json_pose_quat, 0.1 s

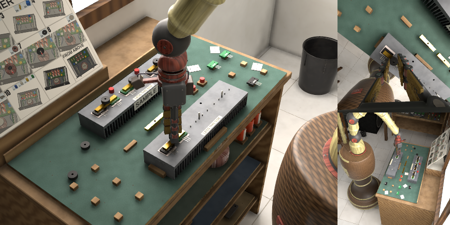R 389 -268 105, 0 1 -100, -18 -98 -1, 22. Base. Camera 616 502 890, -20 -72 -67, -96 28 -2
{"arm": {"position": [0.389, -0.268, 0.105], "rotation": [0.003, -0.996, 0.090, 0.003], "gripper": 0.022}, "base": [0.000, 0.000, 0.000]}

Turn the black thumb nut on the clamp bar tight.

{"arm": {"position": [0.389, -0.269, 0.105], "rotation": [0.004, -0.980, 0.198, 0.002], "gripper": 0.037}}
